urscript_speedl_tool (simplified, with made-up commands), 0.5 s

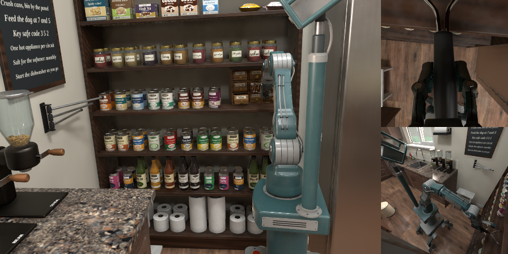R 410 360 1829, -3 87 49, 100 2 3, 24. Base. Camera 565, -1 28 96, 100 5 0

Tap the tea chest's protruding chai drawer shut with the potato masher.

speedl(in_tool([-0.018, 0.000, -0.009, 0.00, 0.00, 0.00]), a=5)
rq_move(255)
set_base([0.000, -0.001, 0.000])
